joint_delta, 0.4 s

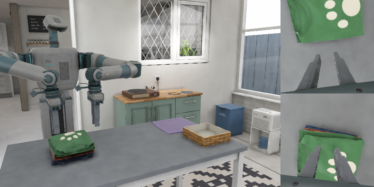R joints 99 25 -111 95 -81 71 -23, 618 -102 143, -3 2 -100, -100 0 3, 34. L joints 83 27 -87 95 85 -90 -22, 618 98 143, -2 -1 -100, -100 0 2, 34. Torso joints 712. Base. Camera 1736 -236 517, -86 47 -19, 48 88 -1

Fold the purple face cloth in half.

R515502483548475485548500 L499522496552484500531500 B500500500
